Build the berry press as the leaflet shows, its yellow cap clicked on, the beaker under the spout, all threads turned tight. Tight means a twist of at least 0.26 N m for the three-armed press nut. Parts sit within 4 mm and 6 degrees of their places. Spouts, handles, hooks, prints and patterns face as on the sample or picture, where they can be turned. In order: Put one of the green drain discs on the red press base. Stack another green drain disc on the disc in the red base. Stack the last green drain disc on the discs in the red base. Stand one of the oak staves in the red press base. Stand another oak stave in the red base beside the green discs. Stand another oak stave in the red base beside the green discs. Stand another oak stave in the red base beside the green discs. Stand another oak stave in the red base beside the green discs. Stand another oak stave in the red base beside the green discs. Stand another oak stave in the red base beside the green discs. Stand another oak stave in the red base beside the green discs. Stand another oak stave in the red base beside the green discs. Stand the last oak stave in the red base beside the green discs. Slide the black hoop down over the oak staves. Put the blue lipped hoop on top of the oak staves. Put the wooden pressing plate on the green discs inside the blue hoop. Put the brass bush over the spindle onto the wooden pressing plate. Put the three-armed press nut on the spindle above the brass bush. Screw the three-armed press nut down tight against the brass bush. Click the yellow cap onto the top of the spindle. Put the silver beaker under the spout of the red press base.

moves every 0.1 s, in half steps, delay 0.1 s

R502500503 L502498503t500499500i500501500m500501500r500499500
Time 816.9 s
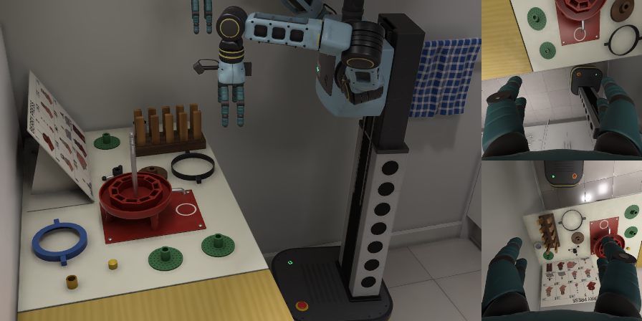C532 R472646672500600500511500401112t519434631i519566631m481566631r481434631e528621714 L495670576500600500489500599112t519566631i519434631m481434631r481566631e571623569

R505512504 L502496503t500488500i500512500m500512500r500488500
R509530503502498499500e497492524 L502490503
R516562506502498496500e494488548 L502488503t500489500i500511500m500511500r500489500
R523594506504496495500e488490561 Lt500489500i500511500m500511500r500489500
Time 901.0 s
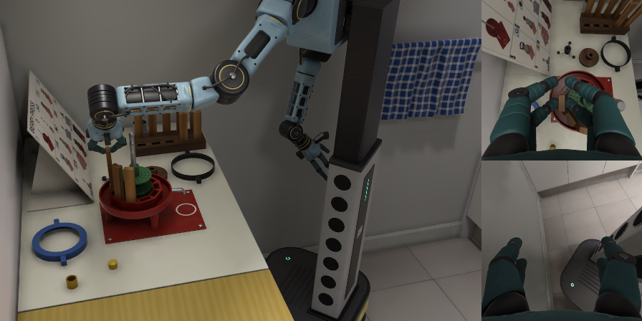C532 R586794715568572516510513401112t519434631i519566631m481566631r481434631e568682724 L413702585486582556596497528009t519512631i519487631m481489630r481512630e493653579

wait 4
L504496502
L507496503
hold
hold
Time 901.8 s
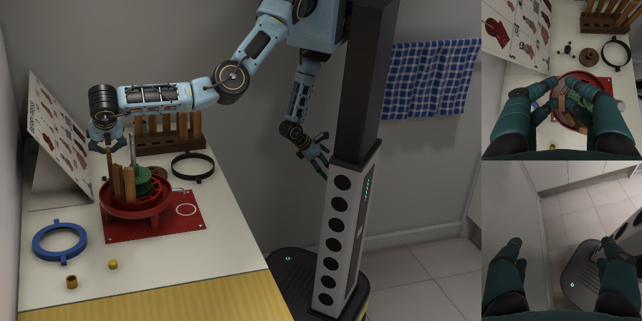C532 R586794715568572516510513401112t519434631i519566631m481566631r481434631e568682724 L414702585486582556596497528009t519512631i519487631m481489630r481512630e494653579

hold
hold
L502508503
L502518503499502498500
L502530503
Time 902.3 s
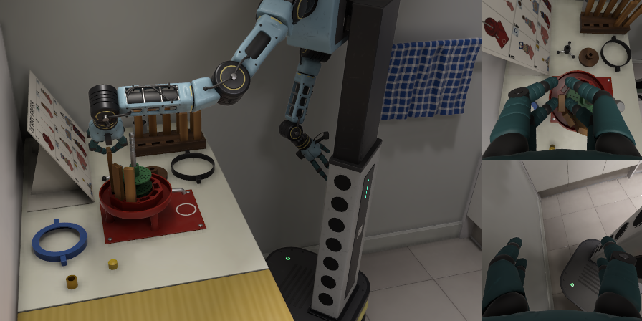C532 R586794715568572516510513401112t519434631i519566631m481566631r481434631e568682724 L414703585486582556596497528009t519512631i519487631m481489630r481512630e494654579

L504534502
L504536502
L506532501
L504522502
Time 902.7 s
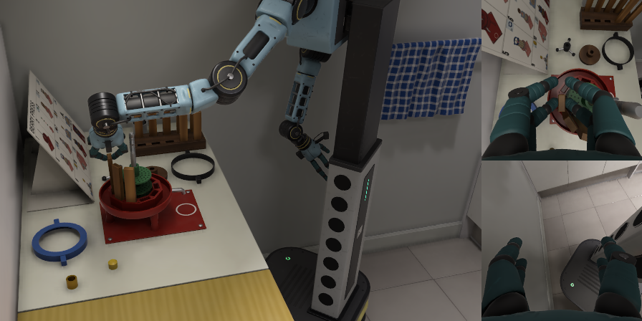C532 R586794715568572516510513401112t519434631i519566631m481566631r481434631e568682724 L414708585488582556596496527009t519512631i519487631m481489630r481512630e492654581

hold
L504502502
hold
hold
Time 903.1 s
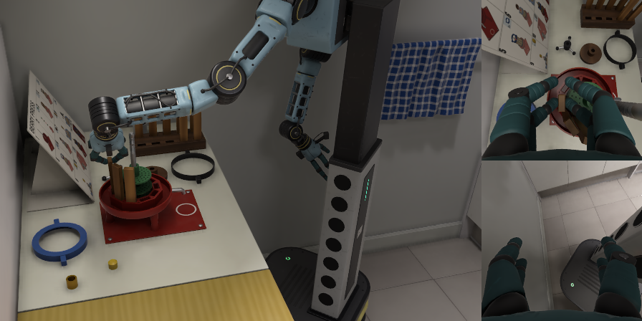C532 R586794715568572516510513401112t519434631i519566631m481566631r481434631e568682724 L414710585487582556596496527009t519512631i519487631m481489630r481512630e492654582

hold
Lm500512494r500488495
L503496501m500504498r500496498
L500480500t500501500i500499500m500499500r500501500
L496458501t500504500i500496500m500497500r500503500
L488426503500496500500t500506500i500494500m500495500r500505500
L486402512500492500500t500506500m500494500r500506500
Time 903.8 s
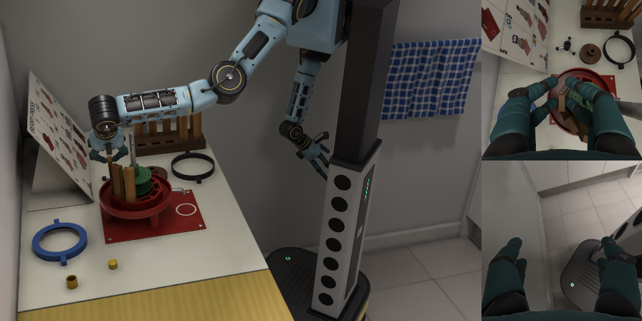C532 R586794715568572516510513401112t519434631i519566631m481566631r481434631e568682724 L414708585488582556596496527011t519513631i519486631m481487630r481514630e492654581

L499398537498482501500m500496501r500504501
L516412566498470501500
L536450592498460501500
L546488607501454502500e595570508
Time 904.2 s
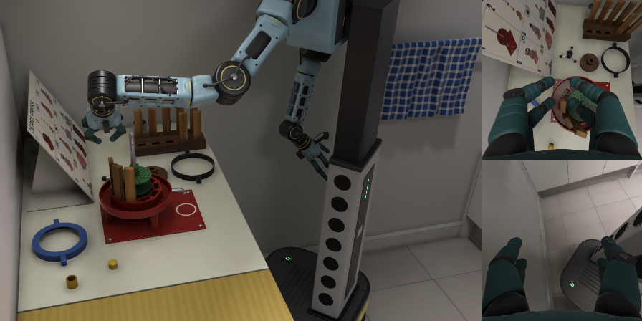C532 R586794715568572516510513401112t519434631i519566631m481566631r481434631e568682724 L412696588484583554594497533021t519519631i519482631m481482630r481518630e496654579

L552516615501450502500
L551528618501448502500
L551532620501448502500
L551534620501448502500
